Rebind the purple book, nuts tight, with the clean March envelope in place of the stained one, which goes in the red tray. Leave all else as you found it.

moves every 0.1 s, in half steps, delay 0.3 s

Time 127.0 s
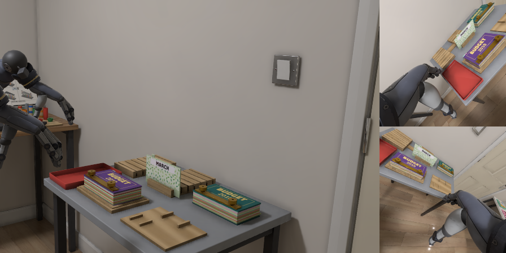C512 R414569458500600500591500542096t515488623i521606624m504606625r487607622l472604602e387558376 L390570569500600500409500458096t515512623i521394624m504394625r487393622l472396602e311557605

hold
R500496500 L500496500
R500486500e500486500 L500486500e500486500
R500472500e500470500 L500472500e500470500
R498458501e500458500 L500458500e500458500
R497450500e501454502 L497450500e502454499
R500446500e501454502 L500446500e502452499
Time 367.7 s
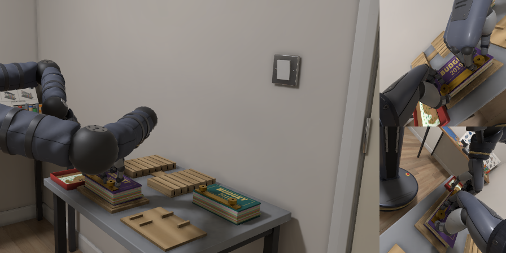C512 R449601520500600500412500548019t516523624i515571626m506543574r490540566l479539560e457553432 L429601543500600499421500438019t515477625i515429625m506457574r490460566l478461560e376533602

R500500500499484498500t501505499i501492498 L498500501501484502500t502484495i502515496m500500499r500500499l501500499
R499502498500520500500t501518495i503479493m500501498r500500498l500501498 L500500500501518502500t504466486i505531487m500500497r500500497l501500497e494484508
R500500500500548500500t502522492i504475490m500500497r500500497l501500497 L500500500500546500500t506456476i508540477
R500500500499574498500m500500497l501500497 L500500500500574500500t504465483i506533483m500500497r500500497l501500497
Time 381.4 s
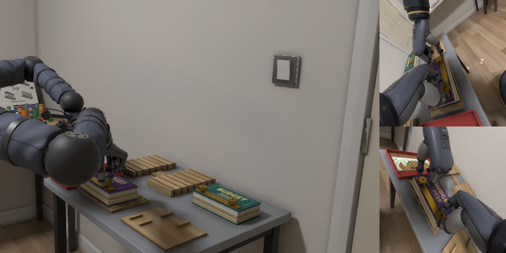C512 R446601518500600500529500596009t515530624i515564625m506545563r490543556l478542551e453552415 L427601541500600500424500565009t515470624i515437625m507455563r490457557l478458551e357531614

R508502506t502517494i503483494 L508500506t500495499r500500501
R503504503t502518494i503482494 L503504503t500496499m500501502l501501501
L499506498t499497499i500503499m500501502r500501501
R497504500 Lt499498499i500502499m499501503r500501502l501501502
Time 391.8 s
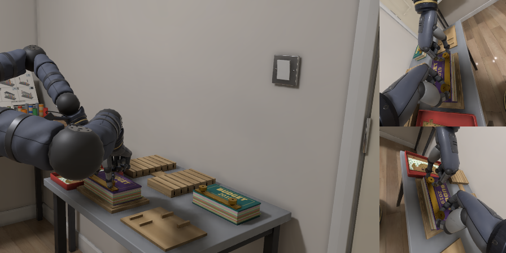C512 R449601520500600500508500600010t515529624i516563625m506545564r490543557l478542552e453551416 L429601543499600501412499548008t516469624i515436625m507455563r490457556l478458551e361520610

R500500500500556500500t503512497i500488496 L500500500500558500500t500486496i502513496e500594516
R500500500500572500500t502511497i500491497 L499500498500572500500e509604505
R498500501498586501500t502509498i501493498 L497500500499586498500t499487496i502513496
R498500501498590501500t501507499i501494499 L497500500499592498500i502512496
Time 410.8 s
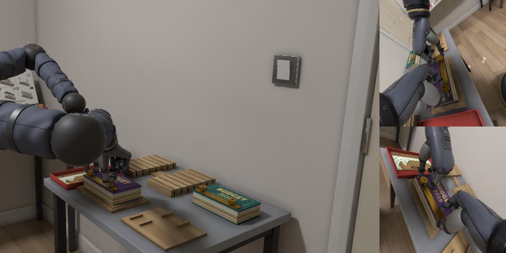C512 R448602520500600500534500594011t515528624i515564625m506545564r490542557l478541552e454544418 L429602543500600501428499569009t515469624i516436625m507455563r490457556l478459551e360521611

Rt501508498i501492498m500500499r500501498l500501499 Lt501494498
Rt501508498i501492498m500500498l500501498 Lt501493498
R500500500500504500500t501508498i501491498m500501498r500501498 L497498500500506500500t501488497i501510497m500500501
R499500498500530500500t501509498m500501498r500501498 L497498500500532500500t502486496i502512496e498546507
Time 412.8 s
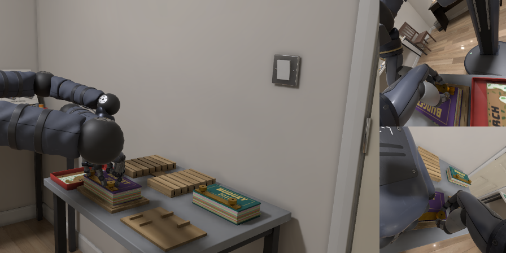C512 R448602520500600500597500523012t515529624i515565626m507546563r490544556l477542551e458550440 L429602542500600500518500598012t515472624i515435625m507455562r490457556l478458551e370543607

R500498500500414500500i500504500m500499505r499500503l500499503 L500498500500414500500m500502506r500501502l501502504e452450529
R500498500502420499500i500503500m500499506r500499505e487478431 L500500500499422498500m500502507r500502506l500501503
R500498500503432500500m500500506r500496505l501498505 L500498500500432500500m500501507r500501504l501502505
R500498500501438502500m500500506r500498506l501499503e489474462 L500498500500438500500m500500506r500501507l500500503
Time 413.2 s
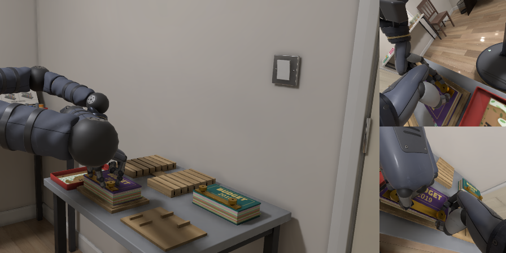C512 R448602519500600499579501561018t515524624i515568626m507545564r490543556l478542551e457549430 L429602543500600501475499597017t514475624i515430625m507456563r490457556l478458551e364539611

R500502500500440500500i500501500m500499504 L499502498500440500500m500499505r500501505l500500503e500446490
R500498500500442500500m500499503r500501503l500500502 L499500498498444501500m500500502r500501504l500500502e497484497
R500498500501444502500r500500502 L499500498498444501500m499499502e492534512
R501498502500444500500l500500502 L501498502500442500500e494558515
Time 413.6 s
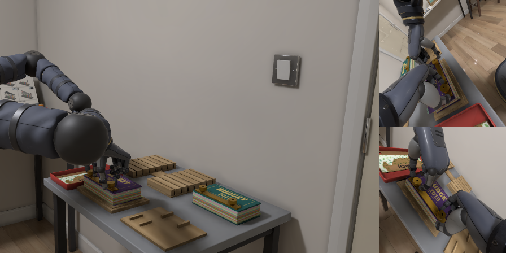C512 R448602519500600499534501594019t515523624i515571626m507544572r490540564l478540556e455543418 L429602543500600501428499570019t514477624i515429625m507457572r490460564l478460557e360523612

R501500502500438500500 L501500502502436499500l501500501e504570507
R500502500500428500500l501500501 L501500502502428499500
R500500500502422499500e506532523 L503500500500422500500
R499500498500410500500m500500501l500500501e509548539 L503498500500410500500l500501501
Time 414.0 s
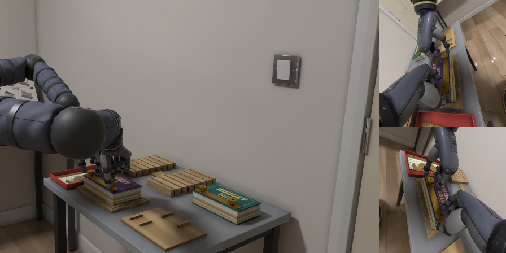C512 R448602520500600499492501600019t515523624i515572626m507543574r490540566l478540558e455541417 L428602543499600501406499533019t514477624i515429625m506456574r490460566l478460558e359533614

R499500498500398500500 L500500500500398500500
R498498501501390502500 L500500500500390500500e583516434
R498500501500390500500 L500502500501390502500e582510427
R498500501500394500500 L500502500501396502500
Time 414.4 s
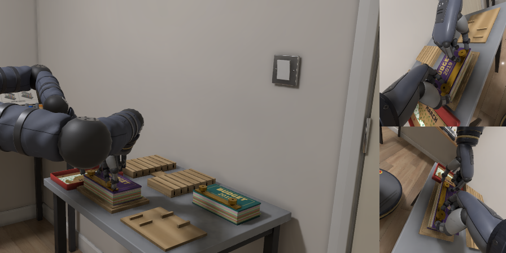C512 R448602519501600500433501574019t515523624i515572626m507543574r490540566l478540559e457549426 L428602543500600500405500469019t514477624i515429625m506456574r490460566l479461560e369539607

R500500500500404500500e504492590 L499500498501406502500e563458425
R500500500499438498500 L497500500503438503500e542438447
R499498498499476498500
hold
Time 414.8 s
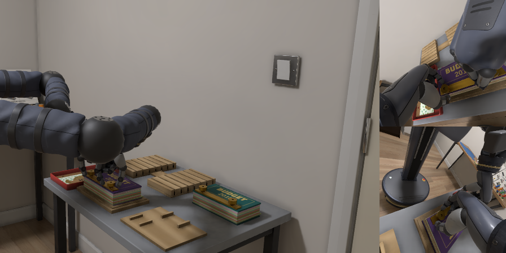C512 R448602520499600501400499507020t515523624i515572626m507543574r490540566l478540559e459549445 L428602543500600499452499412020t514477624i515429625m506456574r490460566l479461560e384539593

Rt501502500i500496500 L500500500500500500500t501497500i500502500
Rt501504500i500495500 Lt501495500i500504500
Ri499495500
Rt500503501i500496500 Lt500496500i500504500
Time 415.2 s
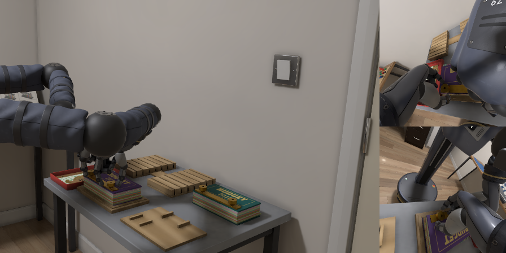C512 R448602519500600501400500496019t515523624i515572626m507543574r490540566l478540559e459549448 L428602543500600500462500407019t514477624i515429625m506456574r490460566l479461560e386535590

Rt500499500i500499499 Lt500498500i500504500
Rt500504499i501494498m500500499r500500499 Lt500497499i500503499l500500499
Rt501512497i502488497m500500497r500500497l501500498 Lt501490497i501509497m500500497r500499498l500499498
Rt502519494i503482494 Lt501486496i501512496r500500497l501500497
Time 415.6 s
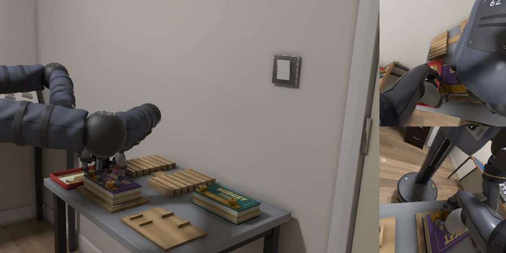C512 R448602519500600500400500496014t515526625i515566625m507543574r490540566l478540559e459549448 L428602543500600500462500407012t515472624i516433625m506456574r490460566l479461560e387535590

R500500500500504500500t502519494i503483494m500500497r500500497l501501497 L500500500500504500500t501493498i501505499m500500497r500500497l501499497
R500500500500528500500t502520494i502482494m500500497r500500497 L500498500500528500500t501493498i501506499m500500497r500500497
R500500500500558500500m500500497l500500498e501496448 L500498500500558500500m500500497r500500497l501500498
R500500500500582500500m500500497r500500497l500500498 L500500500500582500500m500500497r500500497l500500498e457472548
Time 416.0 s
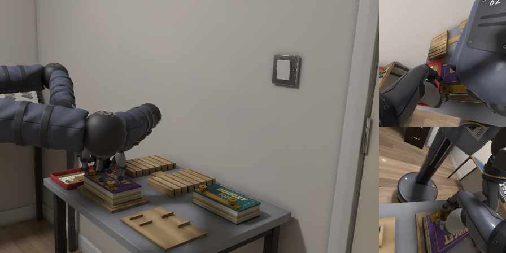C512 R448602520500600500400500497009t515528624i517562624m507543571r490540563l479540557e459549448 L428602543500600500461500408009t515470624i515436624m506456571r490460563l479461557e386535590

R501500502500598500500t505519494i502483494m500500497l500500498 L500500500500596500500
R503500503502604499500t504514496i501489496m500500497r500501497l500501498 L500500500499602498500t499492498i501510497m500500497r500500497l500500498
R503500503502600499500t505510498i501492498m500500497r500501497l500501498 L500500500497598500500t500490498i502512497l500499498e427486560
R500500500501566502500t507506499i501495499m500500497l500501498 L497498500500566500500t500488497i502514496m500500497r499499498l500499498
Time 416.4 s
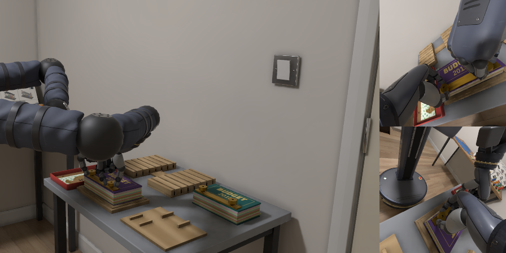C512 R448602519500600500414500550009t512529624i516561625m507543567r490540560l479540554e458548434 L429602543499600501419500442009t516469623i516435625m506456568r491460560l479460554e378530599

R499500498501526502500t508505499i500497499m500501498r500501499l500501498 Lt500486496i502516495m500500497
R502500499t507503500i500497499l500500499 Lt500485495i502519494m500499498r500499499l500499499
Rt504503499i500498499m500501502r499501501l501499501 Lt499491497i502513496m500499498r500499499l500499499
Rt499503499i500496499r499500502l501499502 Lt499496499i502508498
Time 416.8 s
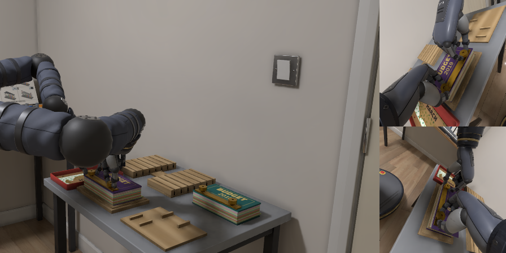C512 R448602520500600500447500585010t514528624i516563625m507544564r490541557l478542552e456546423 L428602543500600501401500486007t516468623i515435625m506456564r490459557l479459552e368528607

Rt499505499i500494498r500500501l500500501 Lt499495499r500499499
Rt500502500i500497500m500500499 Lt499492498i502510497r500498499
Rt500499500i500501500r500500499l500500499 L500500500t499490497i501513496
Rt500498500i500502500l500500499 Lt500488496i502515495
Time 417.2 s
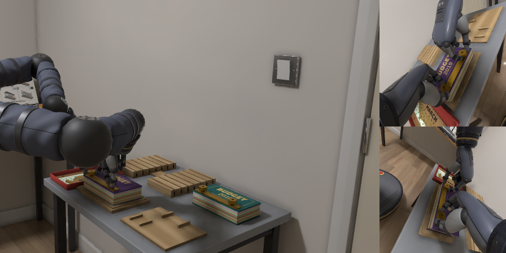C512 R448602520500600500447500585010t517529624i515563625m507545565r490542558l478541553e456546423 L429602543500600501401500486009t516469624i516435625m506455562r490458556l478458551e368528607

Rt500497500i500503500r500500499 Lt499492498i501511497
Rt500496500i500504500 Lt499495499i501508498
Rt500496500i500506500m500499503r500500502l500500502
Rt499496500m499499506r500500504l500500503
Rm499500506r500499503l500500503
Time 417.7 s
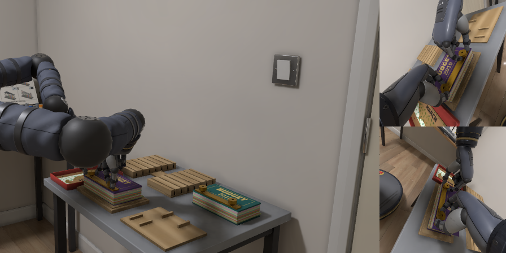C512 R448602520500600500447500585013t517527624i515565625m507545564r490542557l478541552e456546423 L429602543500600501401500486008t516469624i515435625m506455562r490457556l478458551e368528607

Rm500500506r500500502l501498505
Rt499499500i500501500m500500502r500500502l501498503
R509498508m500500502r500500502l501499503
R521496519m500500502r500500502
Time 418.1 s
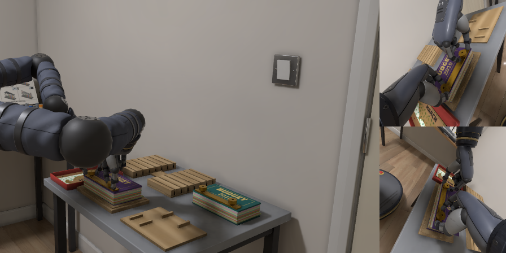C512 R448602520500600500447500585020t516522624i515571625m506544569r490541561l478541555e456546423 L429602543500600501401500486009t515469624i515435625m506455562r490457556l478458551e368528607

R524496529500496500500r500500502l500500502e508498535
R522498536500490500500r500500502e510498546
R517498540502484499500
R513500541500480500500r500499501
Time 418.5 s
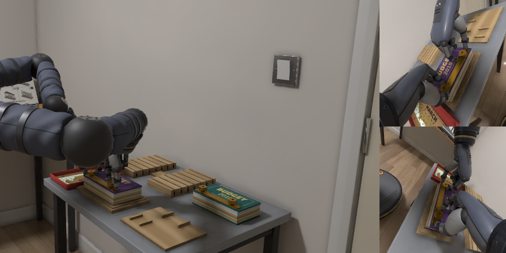C512 R451601521500600500447500585021t516522624i515572625m506544573r490541563l479539559e456547425 L429602543500600501401500486009t515469624i515435625m506455562r490457556l478458551e368528607

R508506532500484500500r500499501
R504514515
R501516502r500500501 Lt499494498
R500516497t500498500i500502500 Lt499492497i502510497
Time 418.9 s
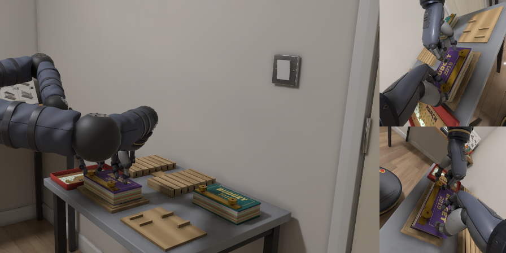C512 R455601531500600500437500578021t515522624i515572625m507543574r490541565l478539560e458548438 L429602543500600501401500486009t515469624i515435625m506455562r490457556l478458551e368528607

R499514498 Lt499495498i502508498
R499514498499500498500t499497501i499503501 Lt499495499
Lt499493498i502511497
R500516497t499497501i499504501 Lt499490497i501513496
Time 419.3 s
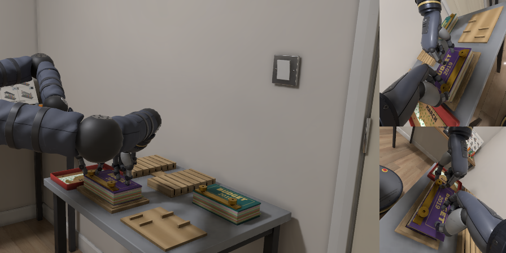C512 R455603531500600501436499577021t515521624i515572625m507543574r490540566l478539560e458549438 L429602543500600501401500486009t515469624i515435625m506455562r490457556l478458551e368528607

Ri499505501 Lt500488496i502515495
Rt500496501 Lt500486496i502517494
R502516499i500506501 L501500502500502500500t501484495i503520493
Ri500507500 L501500502498522501500
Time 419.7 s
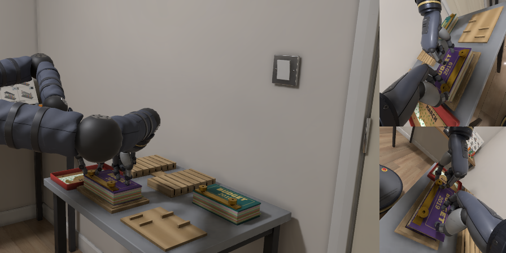C512 R455603532500600501436500577021t515521624i515572625m507543574r490540566l478539560e458549438 L429602543500600501401500486008t515468623i516435625m506455562r490457556l478458551e368528607

Rt499495500 L501500502498550501500
Ri499507500 L501500502500566500500e464480519
Rt499494500 L500500500500570500500
L500500500500570500500
L499500498498568501500e489462499
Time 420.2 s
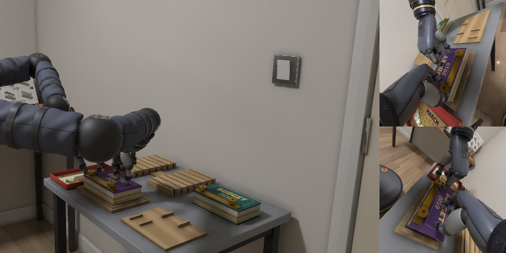C512 R455603532501600500436500577024t516521624i515575625m507544574r490540566l478539560e458549438 L429602543499600500400499509008t515468623i515435625m506455562r490457556l478458551e363526610

Rt500507500i501494500m500500499r500500499l501500499 L500500500497552500500e501458489
Rt501517497i502484497m500500497r500500497l501500497
Rt502527493i503474493 L502498499500506500500
Rt501520495i502481495m500500497r500500497l501500497 Lt501491497i502513496
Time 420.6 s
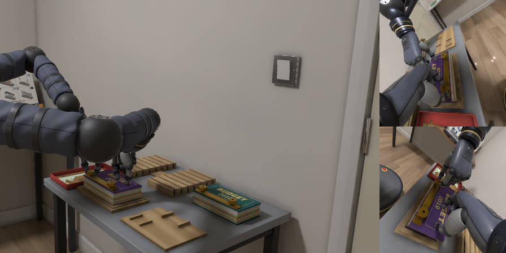C512 R455603532500600501436500577024t516520624i515575625m507544574r490540566l478539560e458549438 L428602543499600501414499551007t514468623i515435625m506455562r490457556l478458551e360521611

Rt499487502i498515503m500500502r500500502l500500502 Lt502488496i503515495
Rt498475505r500500502l500500502 Lt502486496
Rt498471505i498521505 Lt501489497i502512496
Rt498476503i498515503m500500502r500500501l500500501 L500500500t501490497
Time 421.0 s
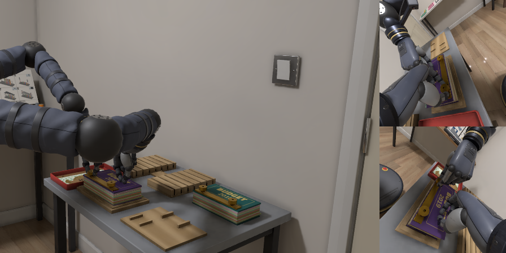C512 R455604531501600500436500577000t517540619i518553620m507544570r490540563l479539557e458549438 L429602543500600501420499560008t514469624i515436625m506455562r490457556l478458551e361518610

Rt499481502i499512502 Lt502488496i502515495
Rt499486500i499512501
Rt499491500 L500500500500506500500t502485496i503517495
Rt500496499 L500500500500524500500t502483495i503519494e497512505
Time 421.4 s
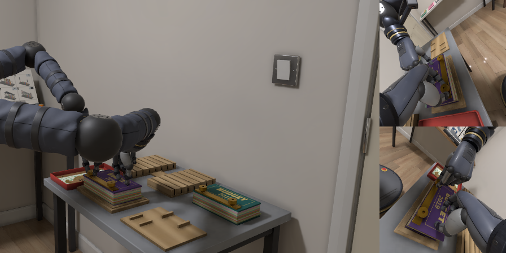C512 R455603532500600501436500577026t515516625i515571625m507543574r490540565l479539559e458549438 L429602543500600501420500560008t514469623i515436625m506455562r490457556l478458551e361518610

Rt500502500 L500500500500540500500e493548516
Rt500505500 L500500500500550500500e491582523
Rt501507500 L500500500500562500500t502487497i502513496e500602516
Rt501509500i499507501 L500500500498572501500t502490498i502511497
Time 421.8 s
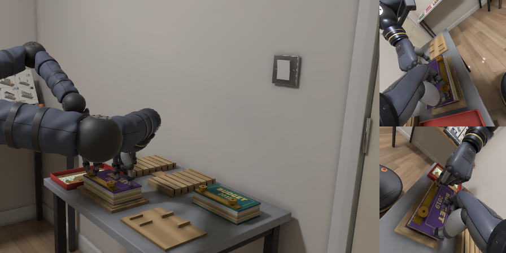C512 R455603532500600501436499577037t514507625i515575625m507543574r490540566l479539559e458549438 L429602543500600501425499566008t514469624i516436625m506455562r490457556l478458551e361519610

Rt501510500 L500500500497554500500t500492498i502509498
Rt501511500 Lt498494498i501507498
Rt501511499i499505500 Lt497496499i501505499m500500501r500500501
Rt501510499 Lt497496499i500503499m500500503r500501502l501501501
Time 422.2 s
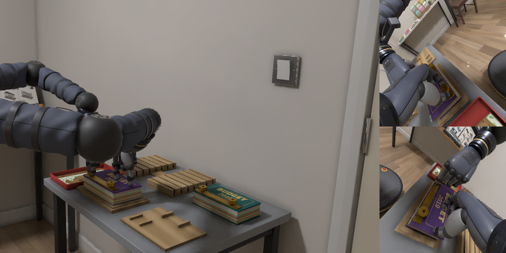C512 R455603531500600501436499577034t514511625i515576626m507543574r490540566l479539559e458548438 L429602542500600500464500593009t517470624i515436625m506455562r490457556l478458551e362539613

Rt501509499 Lt498497499i500502499m500501504r500501503l501501502
Lm500501504r500501503l501501503
Ri499504501 L503502503500510500500t498496499m500501504r500501503l500501503
L503502503500536500500t499494499i501505499m500500502
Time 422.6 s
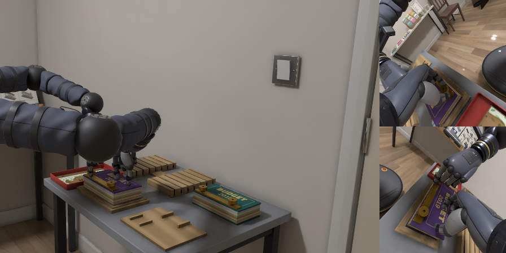C512 R455603531500600501436500577026t515518624i515576625m507543574r490540566l479539559e458549438 L428602542500600500469500595010t516471624i515436625m506455563r490457557l478458551e362539613

L503502500500556500500t499491498i502509498m500499499r499500499l500500499
Rt500500501 L503502500500564500500t499490497i502511497m500499498r499500497e541518471
Rt500499500 L503500500500556500500t497488497i501511497m500500497l501499498
Rt500498500 L506500501500532500500t496488496i501511497m500500497r500499498l500499498
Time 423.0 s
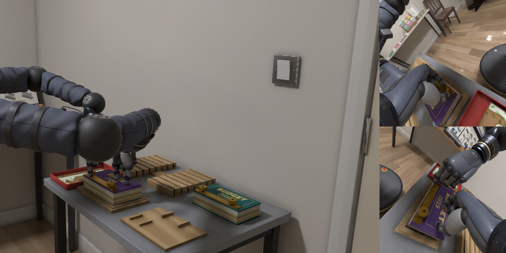C512 R455603531500600501436499577021t515523624i515575625m507543574r490540566l479539559e458549438 L428602542500600500480500598009t516470624i515435625m506457568r490459560l479460555e363541612

Rt500496500i500505500 Lt495487496i502512497m500499498r500499498
Rt500496501 L506500501500502500500t494489496i502510497
Rt500496501 Lt493492498i501508498m500499499r500499499l500499499
Rt499495501 Lt496495499i501505499
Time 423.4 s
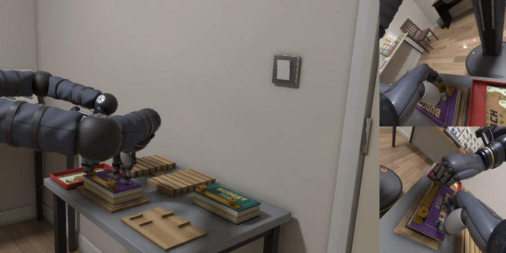C512 R455603532500600501436499577020t515524624i515574626m507543574r490540566l479539559e458548438 L428602542500600500517500599007t519469624i515437625m506456564r490458557l478459552e370544607

Rt499494501 Lt499499500i500501500m500501500r500500501l500500501
Lt500501500i500499500r500501501l500501501
Rt499493501 L504502499t500502500i500498500
Rt499492501 Lt499503500i500497500
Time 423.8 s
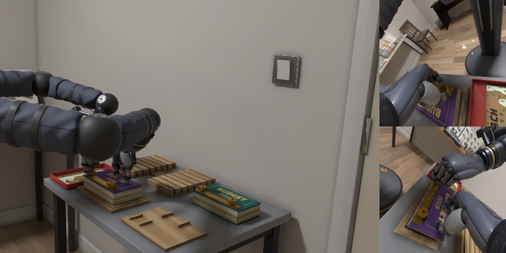C512 R455603532500600501436500577021t516523624i515574625m507543574r490540566l479539559e458548438 L428602542500600500517500599009t519470624i516436625m506455563r490457556l478458551e370544607

Lt498506500i500494500m500500502r500500501l501500501
Rt499492501 Lt496507500m500500506r500501504l501502503
Li499496500m500501507l501501503
Rt499494500 Li499498500m500501507l501502503
Ri500501501 Lt499501500i500498500m500500505r500500502l501501503
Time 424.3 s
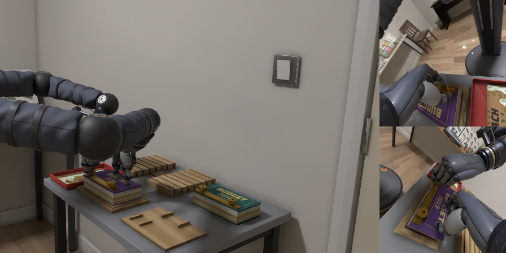C512 R455603532501600501436500577025t515520624i515576625m507543574r490540566l479539559e458548438 L428602542500600500517500599016t519475625i516431625m506456564r490458558l478459553e370544606

L501500502t499500500i500499500m500500502r500500502
Rt499498500 L501498502m500499502r500500502
Rt499500500i500501500 L501488502502500499500r500500502l500500502
Ri501500500 L501474502502498496500r500500502
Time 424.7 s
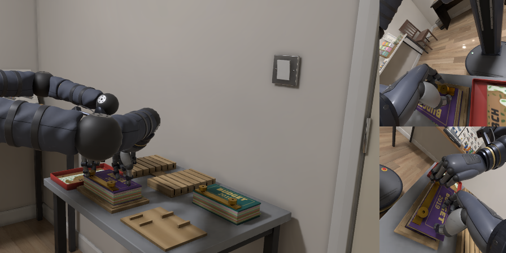C512 R455603532500600501436500577029t515516625i515576626m507543574r490540566l479539559e458548438 L428602542500600500517500599022t516479625i515428625m506457573r490459562l479461557e370544607

Rt500501500 L500468500504490486500r500500502
Rt500502500 L496480498512476467500
Rt500503500i500499500 L493494498516466453500r500501501
Ri500498500 L493498498514468454500e452448527
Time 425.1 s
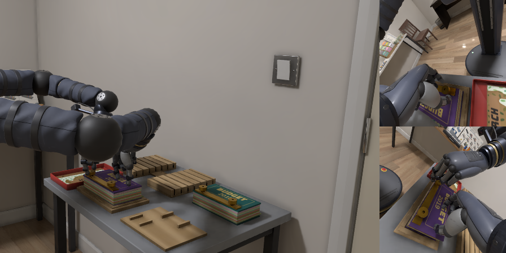C512 R455603532500600501436499577029t515516624i515577626m507543574r490540566l479539559e458548438 L428598542503600501516498599022t516479625i515428625m506456574r490459565l479461559e368541608

Rt500504500 L495498497512472459500
Rt500505500i500497500 L496500495512474461500
Rt500506500 L496502495511474463500
L496504498512474461500
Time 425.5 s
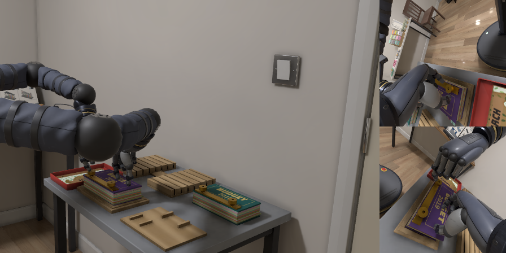C512 R455603532500600501436499577030t515515624i515576626m507543574r490540566l479539559e458548438 L428596542528595514494487599022t516479625i515428625m506456574r490460566l479461559e360534613

Rt501506500i501495500 L497504497514472460500e498572507
Rt501507500 L502502496512470459500
Ri501495499 L503502497511470457500
Rt501506499i501494499 L503502497515468452500
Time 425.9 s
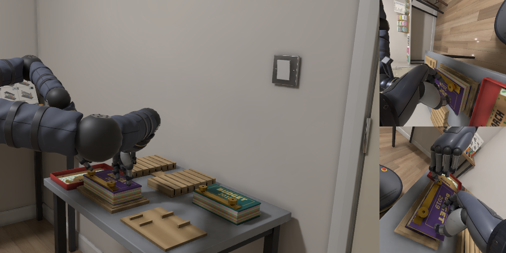C512 R455603532501600501436500577029t514516625i514577626m507543574r490540566l479539559e458548438 L427596542552579532468483593022t515479625i515428625m506456574r490460566l479461559e356536615

Rt501506499 L503504495519462445500
L503508495518462446500
L502518496514472460500e521592454
Ri500499500 L500524497509484477500e505566468
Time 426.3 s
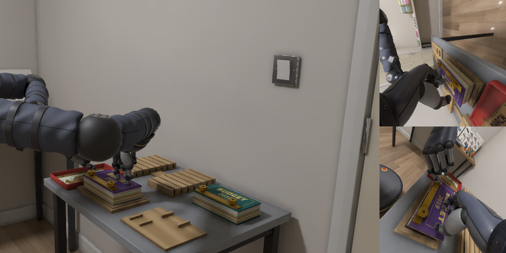C512 R455603532501600500436500577024t515519625i515573625m507543574r490540566l479539559e458548438 L428595542565556552443490581022t515479625i515428625m506456574r490460566l479461559e361556611

L500516500
hold
Ri500500501
Rt501503500 L503502500500500500500
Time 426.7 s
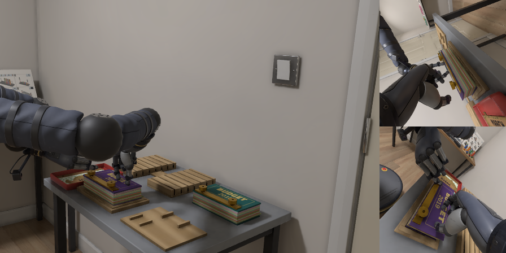C512 R455603532501600501436500577023t515520624i515573625m507543574r490540566l479539559e458548438 L427597542565535567428500570022t515479625i515428625m506456574r490460566l479461559e364569604

Ri500501501
Rt500501500
Ri499502500
Ri499503500
Rt501500500 L504502502
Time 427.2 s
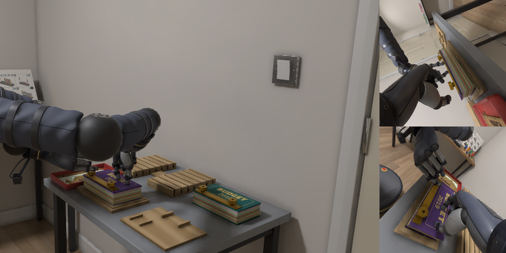C512 R455603532500600501436499577021t515521624i515572625m507543574r490540566l479539559e458548438 L428598542565534568428500569022t515479625i515428625m506456574r490460566l479461559e364570604

Rt501499500
Ri500504500
Rt501498501
hold
Rt501497501i499504501 L501502502
Ri499503501 L501514502500498500500
L503530500500494500500
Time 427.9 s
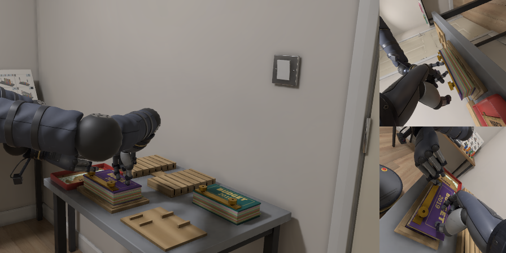C512 R455603532501600501436500577022t515522624i515573625m507543575r490540566l479539559e458548438 L428598542565534568428500569022t515479625i515428625m506456574r490460566l479461559e364570604

Rt501496500 L502526499500494500500
Ri500504501
Rt501495501 L501502502
Lt500497500i500502500
